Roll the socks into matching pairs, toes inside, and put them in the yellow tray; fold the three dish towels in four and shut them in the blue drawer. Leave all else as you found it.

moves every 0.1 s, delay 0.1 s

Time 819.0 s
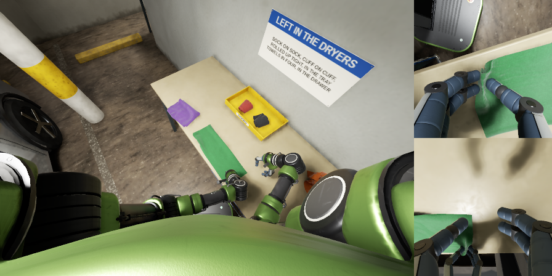C563 R578718310488599492562502422042t500470645i512529646m488529647e543655233 L532738297498600507478493597006t500512646i512489647m488489647e459655252 E500563

L498500502501500500500t500498499i500505500m500506499
L498501501501500500500i500506500m500508499
L499501501i500507500m500508499
Li500507499m500508499
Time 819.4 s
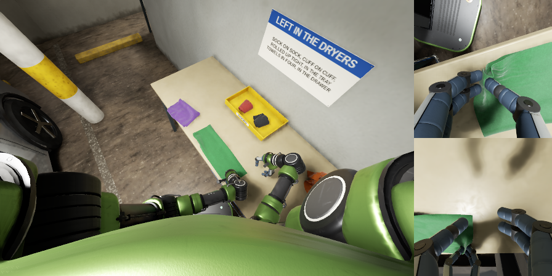C563 R578718310488599492562502422042t500470645i512529646m488529647e543655233 L532738298498600508478492597002t500511646i512492648m488492648e459655252 E500563

L499501500t500493497i500505497m500506497
Lt500483493i500511494m500512494
Lt500475487i500517490m500518490
Lt500473486i500519490m500520489
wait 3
R497500499 L499499499501500498500
R493500499 L498498499502500495500
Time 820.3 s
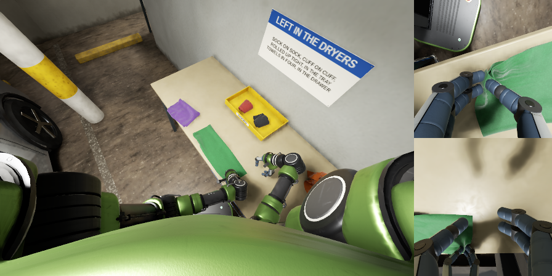C563 R578718310488599492562502422042t500470645i512529646m488529647e543655233 L532738298498600508478492597000t500512646i512495647m488495648e459655252 E500563

R488501499 L498497499504501490500
R484502500 L497496499505501487500
R481504500 L498495498506501485500
R479506500501499500500 L497495498506501485500
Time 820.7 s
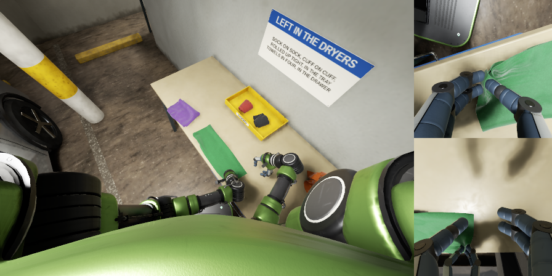C563 R576719310488599492562501422042t500470645i512529646m488529647e543654231 L532737298506599511478490597000t500511646i512495647m488495648e454656250 E500563

R478508500501498499500 L498495498506500487500
R478510500502496499500 L498496499505500489500
R478512500502495499500 L499496499504500490500
R478513500503494499500 L499497499503501491500
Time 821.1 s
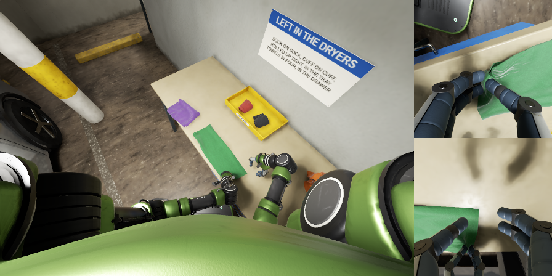C563 R570721311489599493563502423042t500470645i512529646m488529647e543654228 L532736298520596517477488597000t500511646i512495647m488495647e447656248 E500563

R478515500503494499500 L499498499503501491500
R478517500503494498500 L498499499503501492500
R479518500502494498500 L498499499503500492500
R480518500502495498500 L498499499503500493500
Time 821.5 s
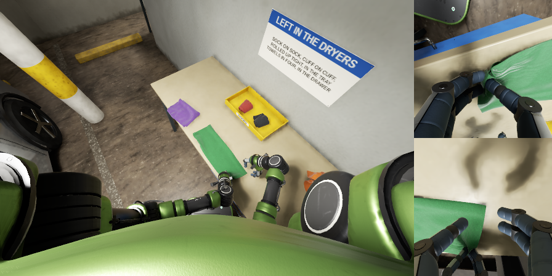C563 R563725311490599495568503427042t500470645i512529646m488529647e544653225 L532735298529594520476487596000t500511646i512495647m488495647e442656246 E500563

R483516500502496499500 L499499499503500494500
R487513499502497500500 L499499499503500495500
R492509499 L499500499
hold
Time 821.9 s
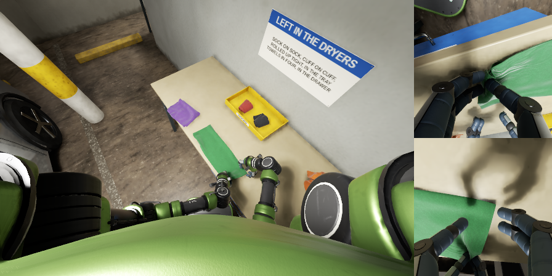C563 R558731311492600496572503430042t500470645i512529646m488529647e546653223 L532735298536591523476485596000t500511646i512495647m488495647e439656246 E500563

hold
hold
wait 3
R500501498
R501503496501500499500
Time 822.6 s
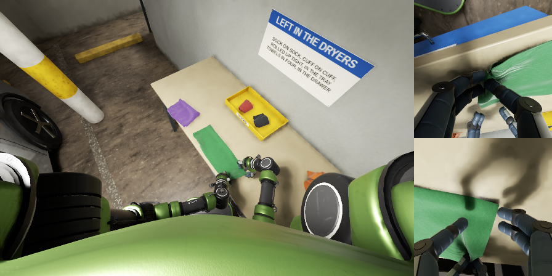C563 R557732311492600497572504431042t500470645i512529646m488529647e546653223 L532735298537590524475485596000t500512646i512495647m488495647e438656245 E500563

R502505493
R503507492502500499500
R502509493
R502510495
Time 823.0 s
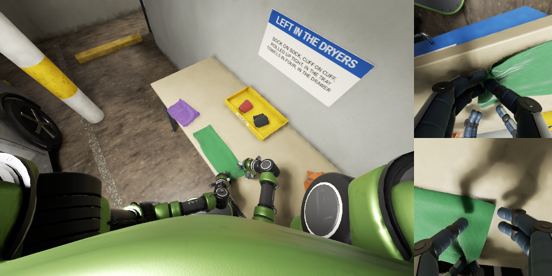C563 R557734309493600498572504431042t500470645i512529646m488529647e545653222 L532735298537590524475485596000t500512646i512495647m488495647e438656245 E500563

R501510497
R500509498500500499500
R500507499
R500505500
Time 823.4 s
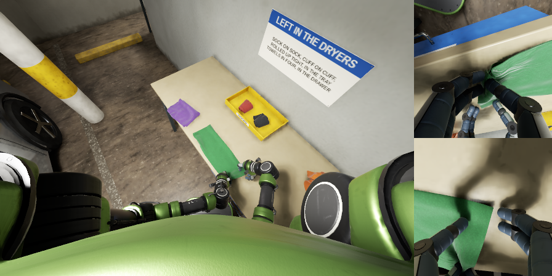C563 R558737308493600498572504431042t500470645i512529646m488529647e544652222 L532735298537590524475485596000t500512646i512495647m488495647e438656246 E500563

R500504500
hold
hold
hold
R499500500t500504500i500497500m500496500
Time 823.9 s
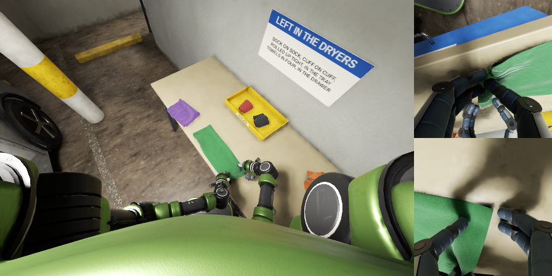C563 R558738309494600498572503431042t500470645i512529646m488529647e545653222 L532735298537590524475485596000t500512646i512495647m488495647e438656246 E500563

R498500500t500505500i500496500m500495500
R498500501501500501500m500495500
R497500501t500505500i500496500m500495500
R498500501501500502500t500505500i500496500m500495500
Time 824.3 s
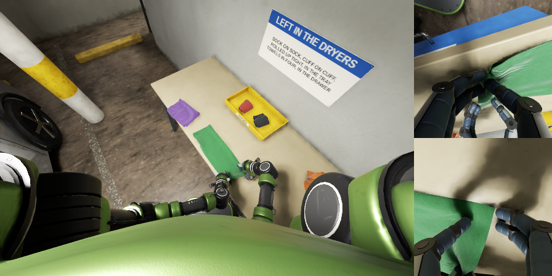C563 R558738309494600498572504431034t500474645i512526646m488525646e545653222 L532735298537590524475485596000t500512646i512495647m488495647e438656246 E500563

R498500501t500505500m500495500
R498500501501500501500t500505500i500496501m500495500
R497500502501500501500t500505500m500495500
Rt500505500i500496500m500495500
